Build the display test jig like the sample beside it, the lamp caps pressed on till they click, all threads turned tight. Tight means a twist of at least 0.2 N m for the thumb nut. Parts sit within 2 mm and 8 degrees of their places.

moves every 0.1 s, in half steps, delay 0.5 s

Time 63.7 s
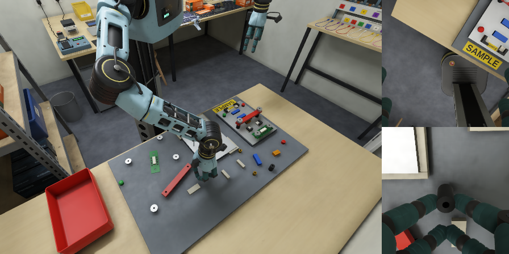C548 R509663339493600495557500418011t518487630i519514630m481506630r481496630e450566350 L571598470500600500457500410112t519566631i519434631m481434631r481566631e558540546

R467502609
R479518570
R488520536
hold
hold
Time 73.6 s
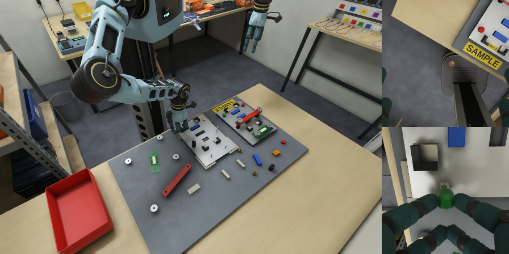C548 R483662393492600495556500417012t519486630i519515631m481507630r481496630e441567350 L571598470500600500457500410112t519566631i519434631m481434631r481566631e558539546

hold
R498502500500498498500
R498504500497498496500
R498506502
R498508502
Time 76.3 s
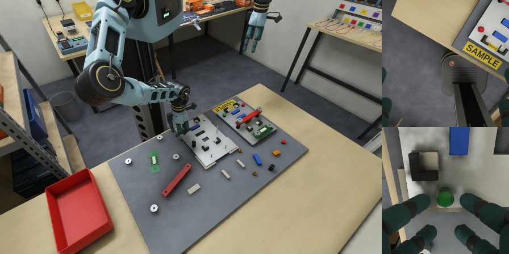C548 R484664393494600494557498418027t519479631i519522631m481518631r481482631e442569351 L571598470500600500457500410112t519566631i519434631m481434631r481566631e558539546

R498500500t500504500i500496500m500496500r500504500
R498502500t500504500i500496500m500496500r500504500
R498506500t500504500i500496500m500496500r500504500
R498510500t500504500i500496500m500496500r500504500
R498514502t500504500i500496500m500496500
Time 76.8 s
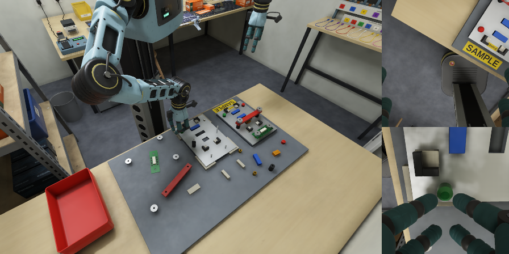C548 R484661393493600495557500418013t519486631i519514631m481511631r481489631e441567350 L571598470500600500457500410112t519566631i519434631m481434631r481566631e558539546

R498518502t500504500i500496500r500503500
R498518502t500504501i500496501
R498522500t500504498i500494497m500492496r500508496
R498526498i500492496m500490495r500509495
R500528498
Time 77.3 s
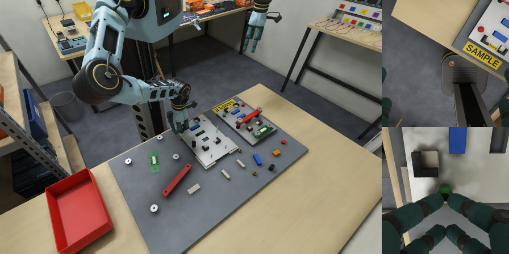C548 R484662393493600495557500418002t519491631i519509631m481507631r481493631e441568350 L571598470500600500457500410112t519566631i519434631m481434631r481566631e558539546

hold
R500526498499500504500
hold
hold
hold
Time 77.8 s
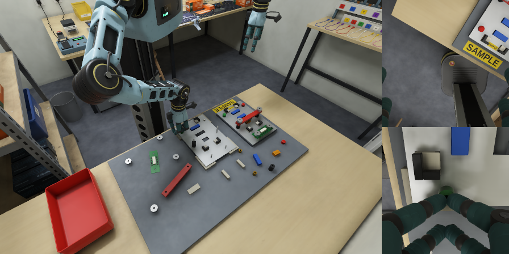C548 R484664394495600495557499418000t518494630i519509630m481506631r481494631e441568351 L570598471500600500457500410112t519566631i519434631m481434631r481566631e558539545

R499528496
hold
R500530498
hold
R502502498500500500500
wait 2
Rm500492496
hold
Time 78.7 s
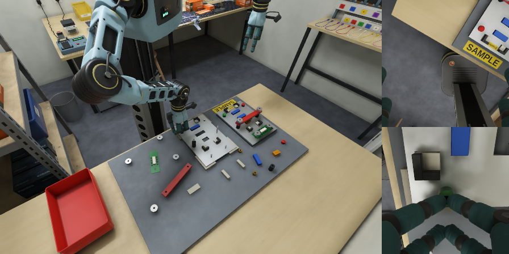C548 R484664394495600496557499418000t518494629i519510629m481505631r481494631e441568351 L570598471500600500457500410112t519566631i519434631m481434631r481566631e558539545

R500502500
R502488500
R508470497500496500500
R534446485500478500500t500501500i500498499m500496498r500505498
R566432469498456502500t500494501i500506501m500505500r500496500
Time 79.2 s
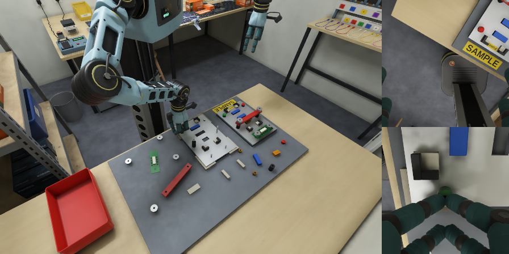C548 R484663394495600497557500418000t518492630i519507630m481505631r481494631e440568350 L571598470500600500457500410112t519566631i519434631m481434631r481566631e558539545

R606442451498428502500t500488501i500512501m500512500r500488500 L496500503
R640466437498408502500t500488501i500512501m500513500r500487500e583492499
R661486430498396502500e602498506
R671494427498390500500e610500515
R673496428498388500500e613500525
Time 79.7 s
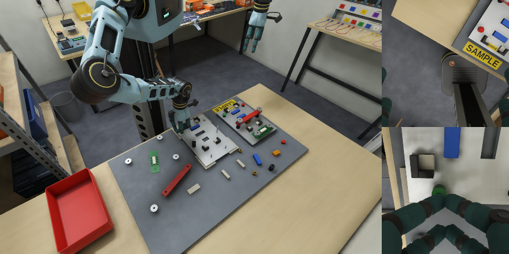C548 R488658392495600496562500422000t518493630i519506630m481506631r481494631e440566350 L571598470500600500457500410112t519566631i519434631m481434631r481566631e558539546

R671496430498388498500i500501500
R666504437498390498500
R659514441498396498500
R624538454498416498500
R584558469497442496500
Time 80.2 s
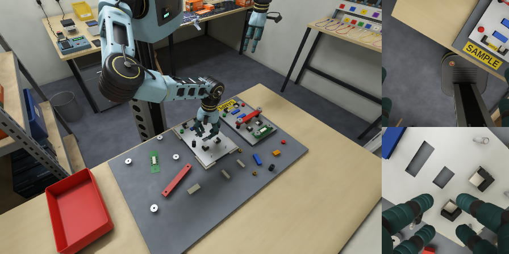C548 R518652379497600493598501478022t518481631i519519631m481519631r481481631e456565350 L571598470500600500457500410112t519566631i519434631m481434631r481566631e558539546

R544556485497468496500
R517536493
R502516498
hold
hold
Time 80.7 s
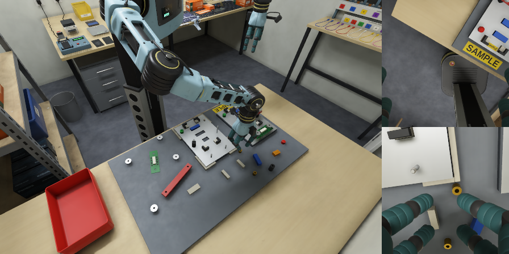C548 R551656367502600493588502548022t518481631i519519631m481520631r481480631e479567361 L571598470500600500457500410112t519566631i519434631m481434631r481566631e558539546

hold
hold
hold
hold
hold
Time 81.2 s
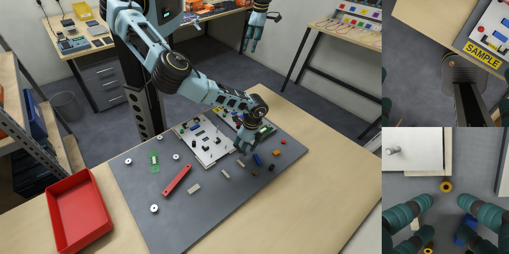C548 R555662366504600492583501556023t518481631i519519631m481520631r481480631e484571367 L571598470500600500457500410112t519566631i519434631m481434631r481566631e558539546

R496498499
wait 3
R496510503
R497522505
R497534505502500500500
R499538504t500506500i500496500m500495500r500504500
R498534502
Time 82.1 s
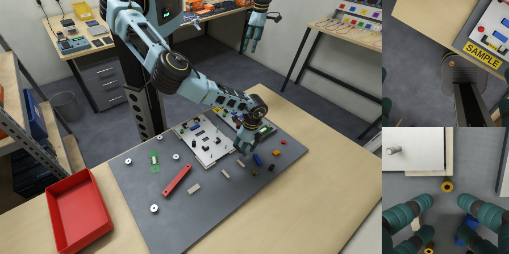C548 R555662366504600492583501556023t518481631i519519631m481520631r481480631e484571367 L571598470500600500457500410112t519566631i519434631m481434631r481566631e558539546

R498526502t500506500i500496500m500495500r500504500
Rt500506500i500496500m500495500r500504500
Rt500506500i500496500m500495500r500504500
Rt500506500i500498500m500495500r500504500
Rt500501499i500501500m500495500r500504500
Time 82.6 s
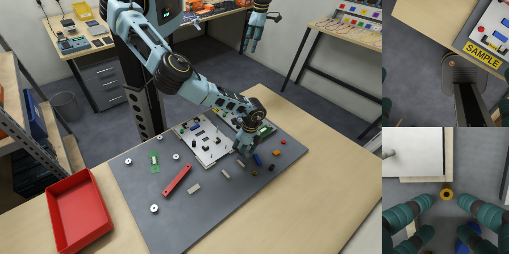C548 R555667366504600493583501556021t518481631i519519631m481519631r481481631e485574369 L571598470500600500457500410112t519566631i519434631m481434631r481566631e558539546

Rm500495500r500504500 L500500500
R500502502500500498500m500495500r500504500
Rm500495500r500504500
Rr500504500
Rt500501500r500504500
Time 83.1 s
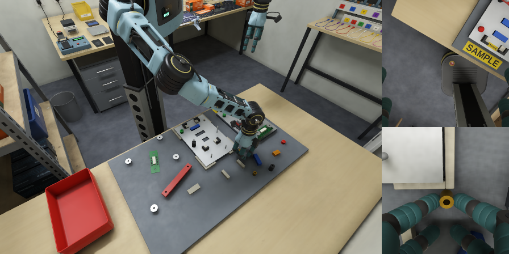C548 R554670366504600493583501556011t518488632i519515631m481512631r481487631e486576372 L571598470500600500457500410112t519566631i519434631m481434631r481566631e558539546

Rt500502499i500497499m500497499r500502499
Rt500504498i500495498m500495497r500504497
hold
Rm500494497r500505498
Rt500503500i500495499m500495498
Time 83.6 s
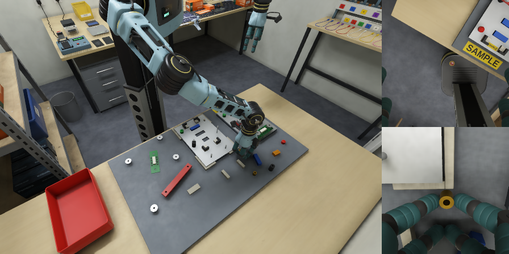C548 R555670366505600493583500556012t518487631i519516631m481506631r481492631e486576372 L571598470500600500457500410112t519566631i519434631m481434631r481566631e558539546

R494490501
R492474501
R472450504e472464454
R438424508
R413426512
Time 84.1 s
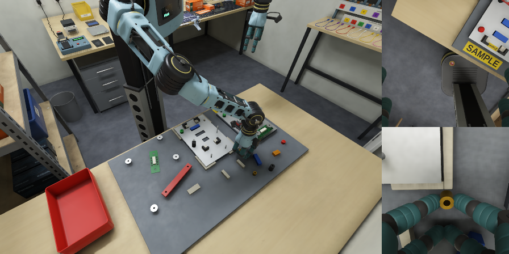C548 R555670366505600493583500556010t518489630i519515630m481505631r481492630e486576372 L571598470500600500457500410112t519566631i519434631m481434631r481566631e558539546

R407456515500500502500
R427486512
R459504509
hold
hold
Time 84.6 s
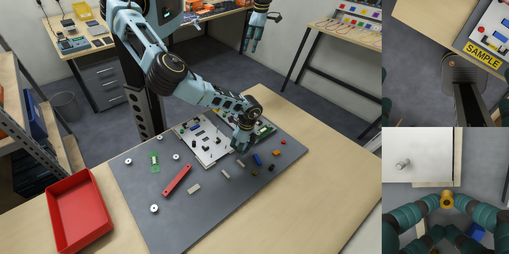C548 R550662367505600492583500556010t518489631i519515631m481505631r481492631e481571364 L571598470500600500457500410112t519566631i519434631m481434631r481566631e558539546

hold
R496498501
hold
hold
R498500500
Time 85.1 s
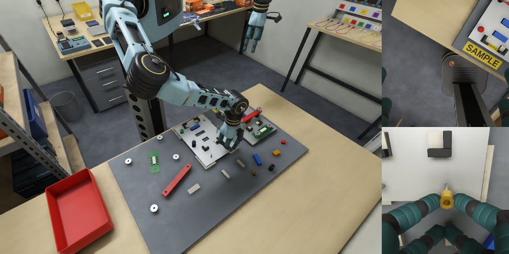C548 R539659368504600492583501556010t518489631i519515631m481505631r481492631e471567356 L571598470500600500457500410112t519566631i519434631m481434631r481566631e558539546

R498502500502500500500
R498506502
R498508502
R498508500
R498510500
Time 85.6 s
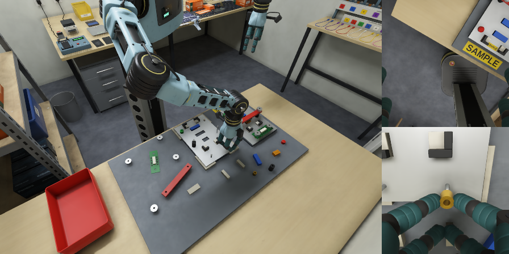C548 R538659368504600492583501556010t518489631i519515631m481505631r481492631e471567356 L571598470500600500457500410112t519566631i519434631m481434631r481566631e558539546

R498516500
R498522502
R498524500
R498522500
R498516500
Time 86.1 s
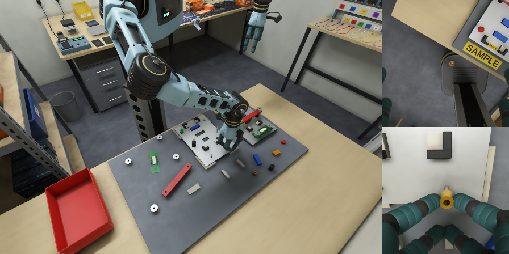C548 R538661368504600493583500556010t518489631i519515631m481505631r481492631e471568356 L571598470500600500457500410112t519566631i519434631m481434631r481566631e558539546

R496512501
hold
R498502502
hold
hold
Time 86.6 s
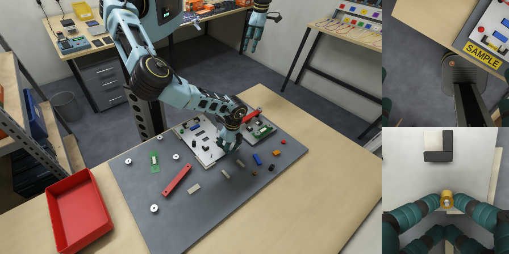C548 R538665368504600493583500556010t518489631i519515631m481505631r481492631e472570358 L571598470500600500457500410112t519566631i519434631m481434631r481566631e558539546

Rt500502499i500496499m500496499r500503499
R498498500t500501500i500499500m500499500r500501500
Rt500499500i500501500m500501500r500499500
Rt500497500i500503500m500503500r500497500
Rt500494500i500505500m500505500r500495500
Rt500492500i500508500m500511500r500491500
Rt500495500i500505500m500510500
Rt500498500
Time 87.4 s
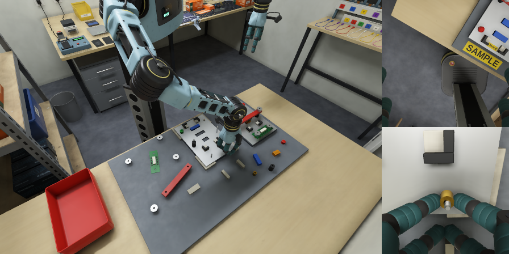C548 R538666368504600493583500556010t518489631i519515631m481505631r481492631e472571358 L571598470500600500457500410112t519566631i519434631m481434631r481566631e558539546

Ri500498500
R500490500t500499500m500504500r500497500
R505472495498498498500r500498500
R520462475491492495500m500502500
R546470446482484487500
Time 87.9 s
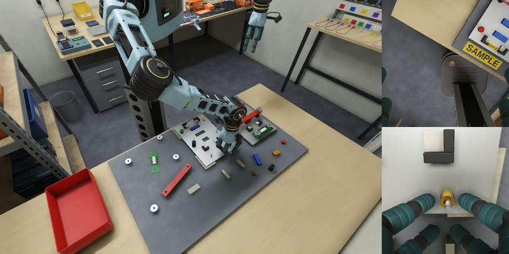C548 R538666368504600493583500556024t518481631i519522631m481514631r481485631e472571358 L571598470500600500457500410112t519566631i519434631m481434631r481566631e558539546

R574480415472478478500e528490510
R593488394465472473500e542498520
R598492389465470469500
R591492397467472471500
R566494421474478476500
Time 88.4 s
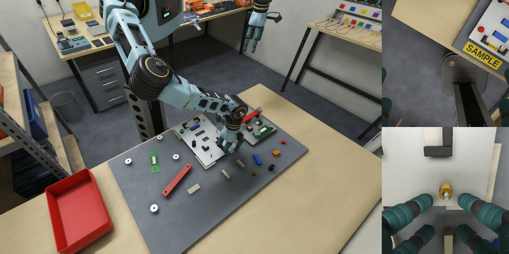C548 R540663367505600492582500557023t518480631i519520631m481519631r481481631e472569357 L571598470500600500457500410112t519566631i519434631m481434631r481566631e558539546

R539494451483486482500
R519496477
hold
hold
hold
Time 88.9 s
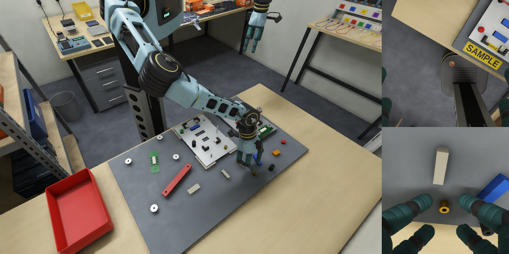C548 R558660347526593475570500571023t518480631i519520631m481519631r481481631e478569361 L571598470500600500457500410112t519566631i519434631m481434631r481566631e558539546

hold
R498510502
R498522502500498500500
R500534502
R500540502t500506500i500495500m500494500r500505500
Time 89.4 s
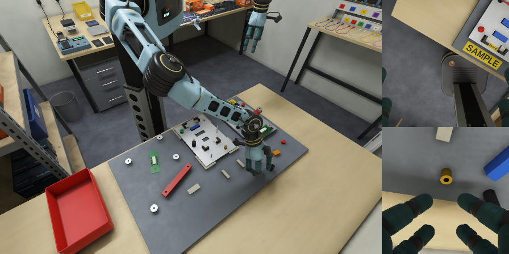C548 R564660340534589470565500576023t518480631i519520631m481519631r481481631e480570363 L571598470500600500457500410112t519566631i519434631m481434631r481566631e558539546

R500534502
R496526503i500495500m500494500r500505500
R496514503t500506500i500495500m500494500r500505500
Rt500506500i500495500m500494500r500505500
Rt500503500i500494500m500494500r500505500
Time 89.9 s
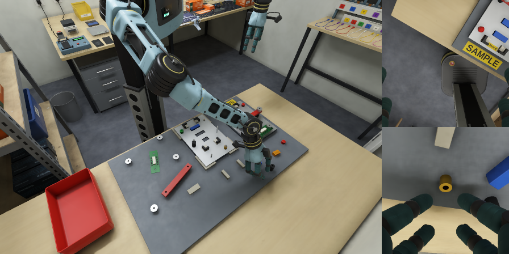C548 R565664340535589471565500576023t518480631i519520631m481519631r481481631e481572365 L571598470500600500457500410112t519566631i519434631m481434631r481566631e558539546

Rt500500499i500499500m500494500r500505500
Rm500494500r500505500
Ri500500499r500505500
Rt500503499i500496499m500498499r500502499
Rt500505499i500493498m500495497r500504498
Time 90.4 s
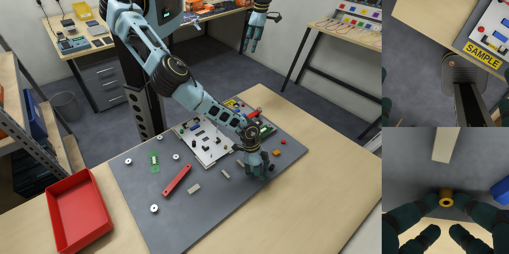C548 R565668340535589471565500576010t518488632i519514632m481511631r481488631e483576369 L571598470500600500457500410112t519566631i519434631m481434631r481566631e558539546

hold
Ri500493498r500504498
hold
hold
R494484501
